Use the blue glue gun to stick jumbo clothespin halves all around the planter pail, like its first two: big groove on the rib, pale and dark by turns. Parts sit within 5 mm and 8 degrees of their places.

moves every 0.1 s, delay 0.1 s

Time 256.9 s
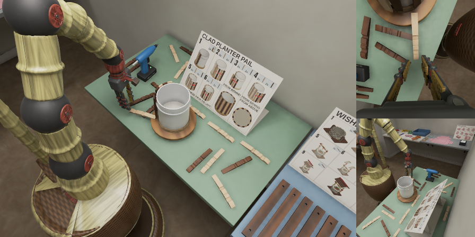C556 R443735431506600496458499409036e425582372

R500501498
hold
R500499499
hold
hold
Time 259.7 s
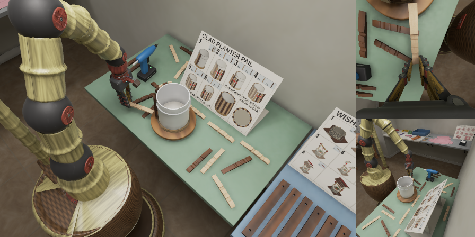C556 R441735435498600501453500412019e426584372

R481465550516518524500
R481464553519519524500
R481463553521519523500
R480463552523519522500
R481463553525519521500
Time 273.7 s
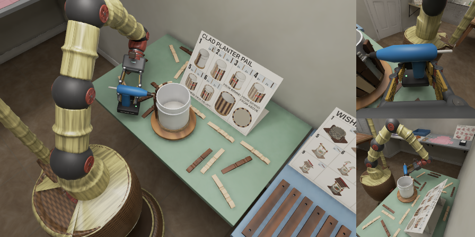C556 R447714421484549415402482509053e438605409

hold
hold
R500499499
R500502499
R500506499
R500508499
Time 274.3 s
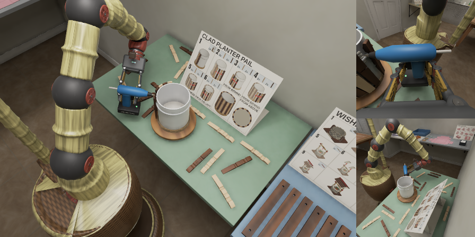C556 R447715421484549415402482509049e438605409

R500509498
R500509498
R500508499
R500507499
R500505499500500500504
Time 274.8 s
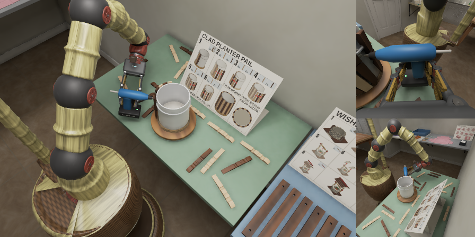C556 R447721420484549414402482509049e439608412

hold
hold
hold
hold
hold
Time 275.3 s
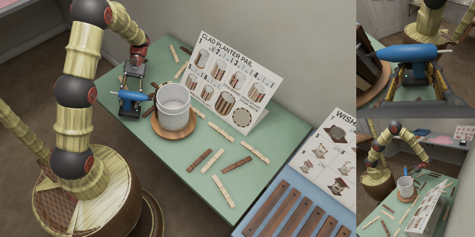C556 R447722420484549414402482509053e439609413

R497495499
R493492501
R489489507500497499500
R490489516500493498500
R498493533500486497500
R507499548501480497500
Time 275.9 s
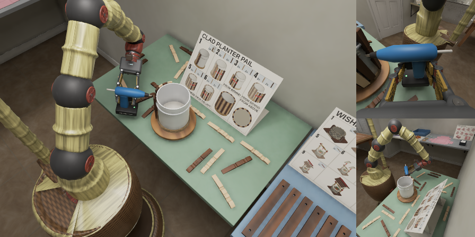C556 R444719424488549414401484504053e435609413

R514504557501475496500
R516506560501473496500
R517506561501473496500
R518505561502473495500
R518505561503472495500
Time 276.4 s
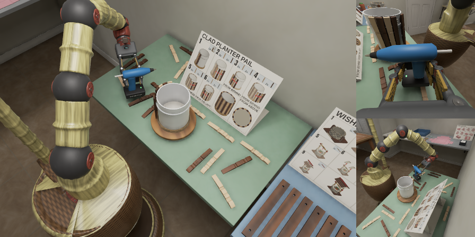C556 R450722454528550418408490463053e424622427

R517505561503472496500
R515507556503474497500
R514509547503478497500
R510511530503485498500
R506512515502492499500
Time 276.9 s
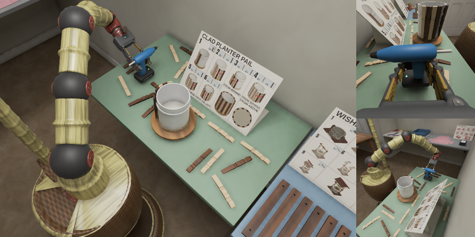C556 R457726482561550438430497428053e415635435

R502510504
R501507500501498500526
hold
hold
hold
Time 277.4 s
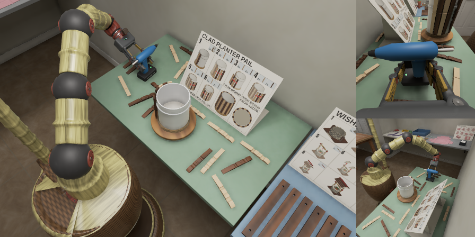C556 R459731488568550447438500421054e414638437

hold
R500498498
hold
hold
R500498499
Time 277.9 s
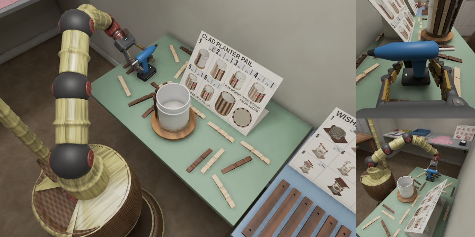C556 R459731488568550447438500421080e414638437

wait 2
R497496501
R492493505
R485489510
R479485514
R474481518500501501500
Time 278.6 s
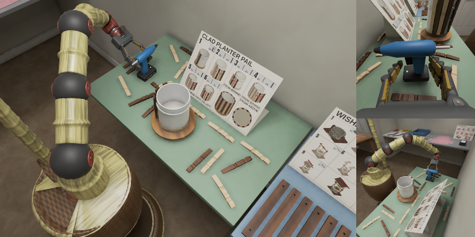C556 R456729491568550447438500421080e412639437

R470480519502502502460
R469485510507505508460
R470493498513508515460
R473500485521512522500
R475508475527515526463
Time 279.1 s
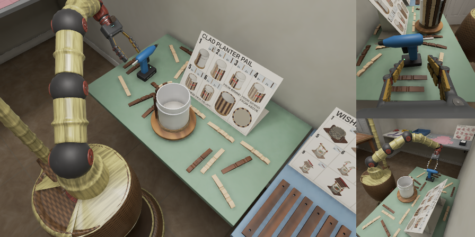C556 R439723497556566449432500427069e408638436

R477512471530517527500
R477513472531517525500
R478515475529516522500
R482519479525513518500
R488522484518509513500
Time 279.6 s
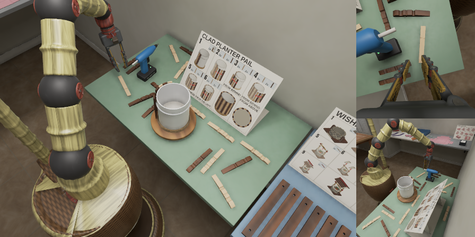C556 R428731484511598484414501449036e417604411

R495518491510505507500
R499512496
R500505497
hold
hold
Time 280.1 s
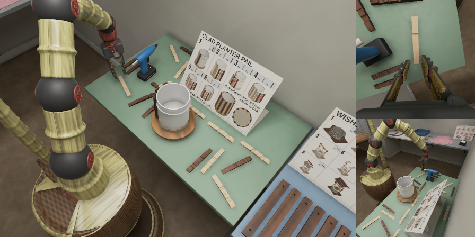C556 R425738482502600496411500454036e420600405

R500498498
R500500499500500500496
R500504498
R500508498
R500511497
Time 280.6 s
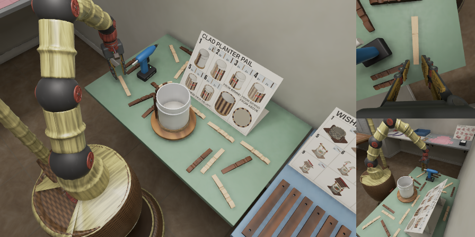C556 R425740481502600496411500454036e420600405

R501511497
R501509498
R500505499
hold
hold
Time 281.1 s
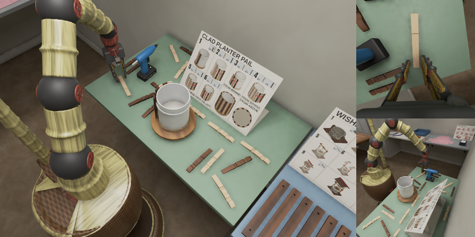C556 R426745481502600496411500454032e420603408

R500498498501500500484
hold
R500498499500500500500
hold
R500498499
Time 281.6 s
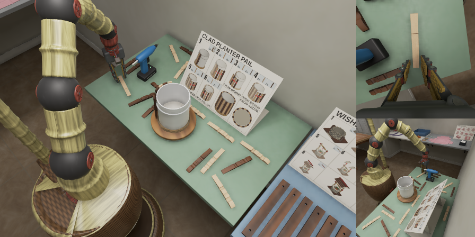C556 R426745481502600496411500454030e420602408

hold
hold
hold
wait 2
R501492498
R502486496499499499500
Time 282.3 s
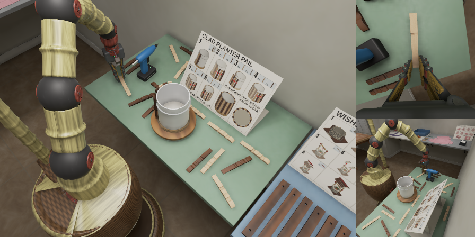C556 R426745481502600496411500454018e420602408

R506481489494496496500
R512481479487492493500
R519487468480488488500
R525493459476484483500
R528496454474482479500
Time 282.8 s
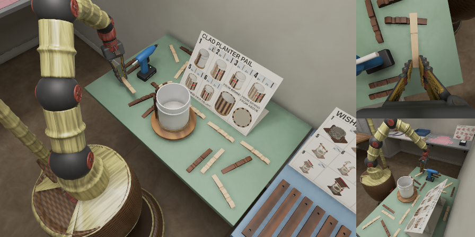C556 R432737471516596477418500442018e419601407

R529495453474481477500
R529495452476481474500
R529495453478481473500
R529494454479481471500
R529494454481482470500
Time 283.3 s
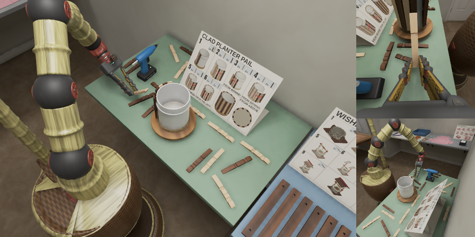C556 R447736447563563455442500418018e410608413

R528495455483481469500
R528495456486481469500
R528496460489484472500
R528496467492487477500
R523497478495491486500
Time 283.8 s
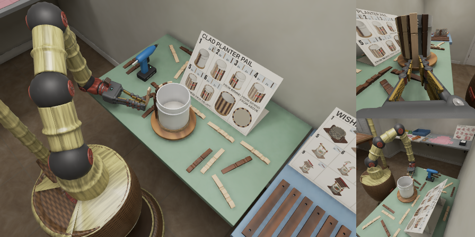C556 R461734426595512470470500405018e401622421

R516498487498496493500
R508498494500499497500
hold
hold
hold
R501500497500499500500
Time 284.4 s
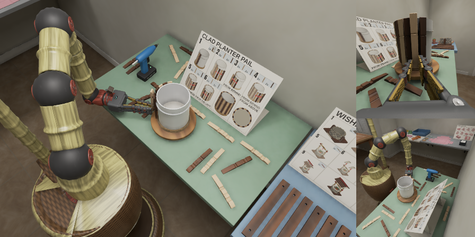C556 R467733421597501475475500403018e402629425

R503501495
R504501495500499500500
R505500495500499500500
R504500496
R503499497
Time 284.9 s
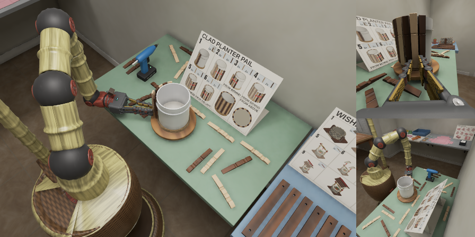C556 R469734420597501477477500403018e403630425

hold
hold
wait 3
R501498499
R502498498
R502499498
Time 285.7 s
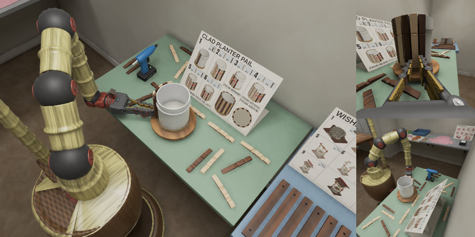C556 R470734420597501477477500403018e404630425

R502499498
hold
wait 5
R501499499
hold
hold
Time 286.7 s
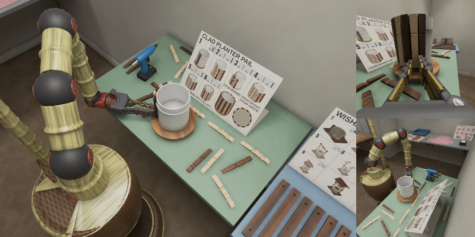C556 R470735419597501477477500403018e404630426

hold
hold
hold
hold
hold
hold
hold
hold
hold
hold
R501498498
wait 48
R500498499500500500508
hold
hold
hold
hold
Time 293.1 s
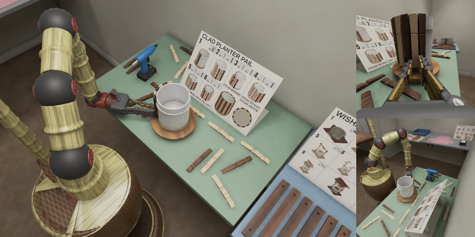C556 R471735419597501477477500403018e405630425

R500499499
hold
hold
R499498499
R496498499
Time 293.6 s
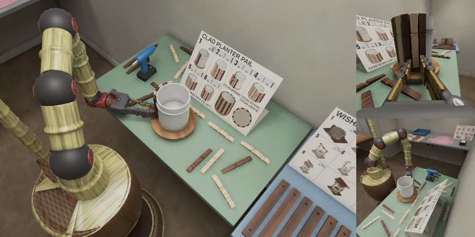C556 R471735419597501477477500403027e405630426

R489498501
R481499503
R477498504
R478498504
R485498502
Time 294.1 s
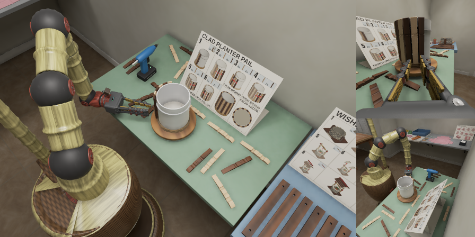C556 R463734421597501477477500403027e399630425

hold
hold
R501499499
hold
hold
R499491494501502505473
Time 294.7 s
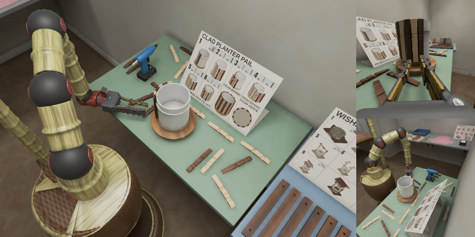C556 R460734422597501477477500403027e396630424

R499481489503506510500
R498467481506511517500
R497458475508515523500
R496452471511517526500
R495451470512518526500
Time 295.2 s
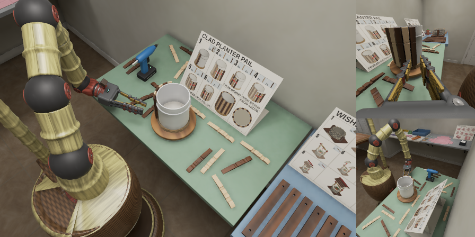C556 R459726417593519468467500405027e402606407

R497451472514519526500
R500452475517521528500
R507459482520522527500
R515470491522522525500
R521480499523521524500
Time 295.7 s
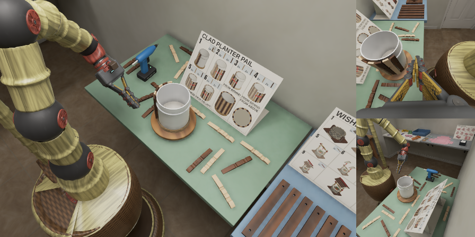C556 R458701403557569455438500421000e418578356

R525486504525520521500
R527490506526520518500
R526493507525518515500
R523500506522515511500
R516509504516512507500
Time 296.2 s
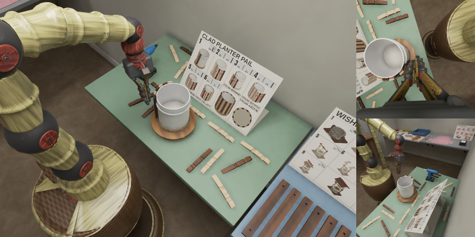C556 R472693405507599485412499452000e417575337

R507516502508508503500
R500517503503506500500
R497512504500506499500
R496505504500508499500
R497501505500509500500
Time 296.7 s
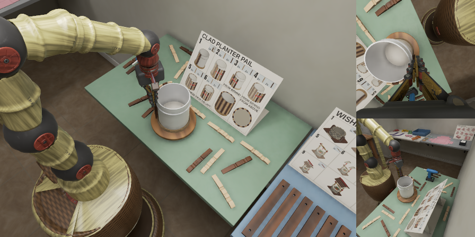C556 R476700407500600500406500467000e419576339

R498499506500511500500
R498499508500514500500
R498498511500516500500
R499498512500517500500
R500499512501518500500
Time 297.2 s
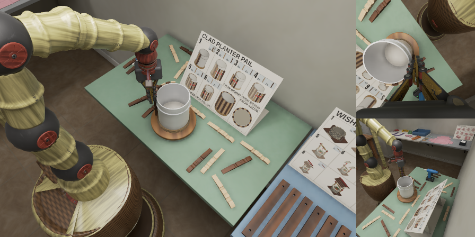C556 R475700412500600500401500489000e421576342

R501499511501518500500
R501498510501517500500
R501498509500514500500
R501499507500511500500
R501499504500507500500
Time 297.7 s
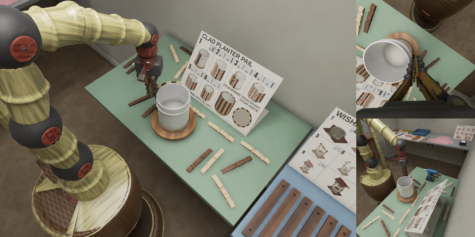C556 R475700418500600500402500519000e423576346

R501498500501503500500
R500495498
R500490497
R501481497
R505473500
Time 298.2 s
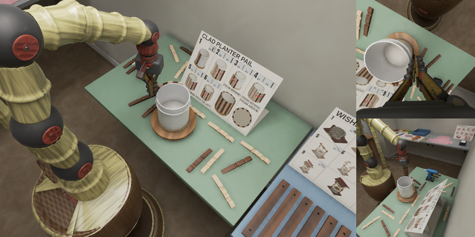C556 R475699419500600500403500526000e423576345

R515467506
R526466514
R536468520
R541470523
R541471523
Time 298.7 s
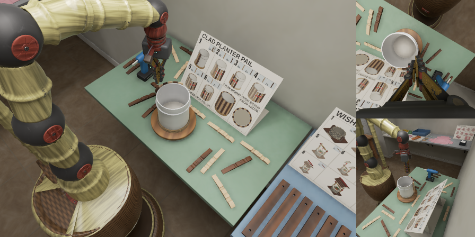C556 R485683425500600500403500526000e425576347

R536475520
R526481514
R516488508
hold
R502498500
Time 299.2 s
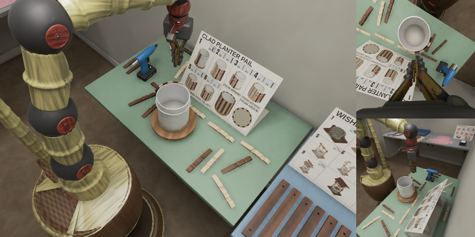C556 R501673434499600500403499525000e434578357

hold
hold
hold
R495505502500504500540
R488514506500508500500
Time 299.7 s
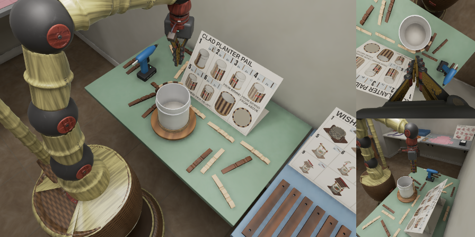C556 R501673435500600500403500526000e435579357

R478527514500515500500
R470538520500521500500
R466546522500523500500
R467550521501522500500
R475555515501517500500
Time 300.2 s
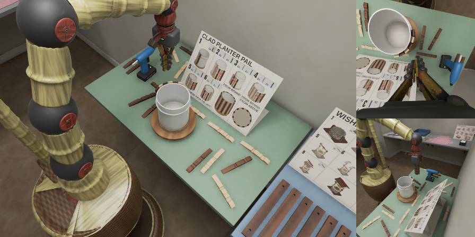C556 R488691444500600499417500555000e435580363

R484560508501510500500
R493563503501505500500
R498564499
R501559498
R501550497
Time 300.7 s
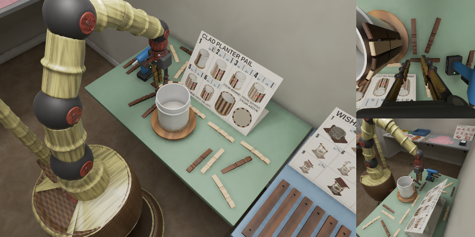C556 R482724448500600499425501566038e440587377

R500534498
R500519498
R500507498
hold
hold
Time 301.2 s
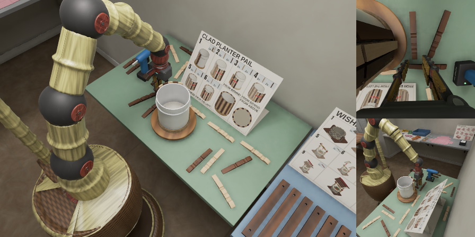C556 R482737448500600500425500566040e445593384

hold
R500499499500500500487
hold
hold
hold
hold
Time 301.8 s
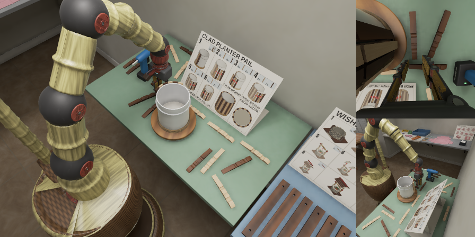C556 R482738448500600500425500566039e445593385

hold
hold
R501500498
R502503497
R502508497
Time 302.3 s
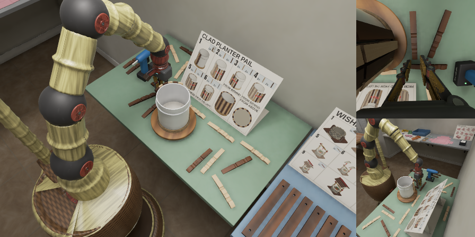C556 R482738448500600500425500566027e445593385

R501512497
R500513498
R500512498
R500508499
R500505498
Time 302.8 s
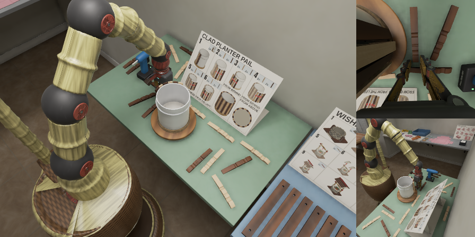C556 R483745447500600500425500566027e447596388

R500502499
hold
hold
R500498498500500500490
hold
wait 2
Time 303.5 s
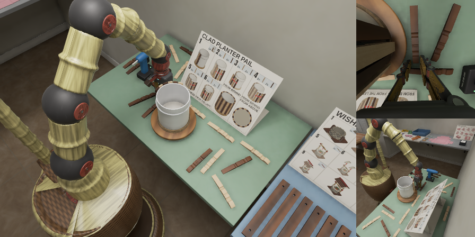C556 R483746447500600500425500566027e448597389

hold
hold
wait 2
R500492499
R499484500
R497469501502498499500
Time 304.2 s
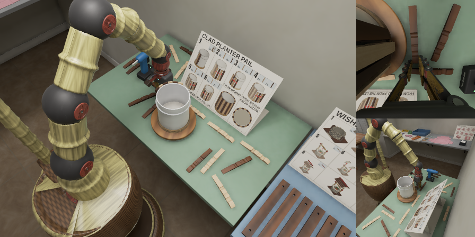C556 R483745447500600499425500566018e448596388

R494456503503496499500
R489444506504493497500
R485440508505491496500
R483437510506490496500
R483436511506490496500
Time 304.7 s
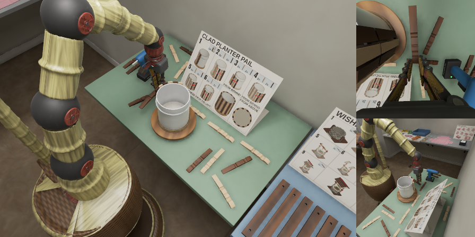C556 R479726449504600505420500561018e437586374

R482437512506489496500
R480440513507488497500
R473451517510484496500
R464465522514479495500
R454481528519473496500
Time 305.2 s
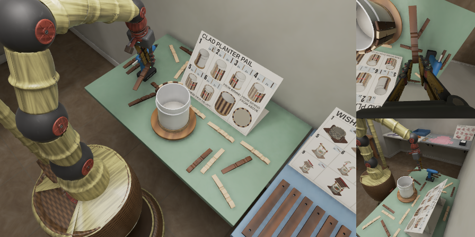C556 R469694456509598518410500543018e425578356

R448492532522470497500
R452500529521472499500
R458504524518475501500
R463507522517478502500
R466513520516480503500
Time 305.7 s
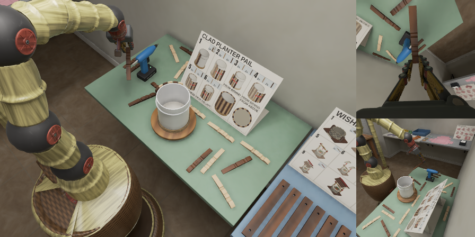C556 R443688472496584554400500493018e420578348

R468520518515481504500
R471523516515482505500
R477524512518486507500
R482524508520489509500
R487525505523492511500
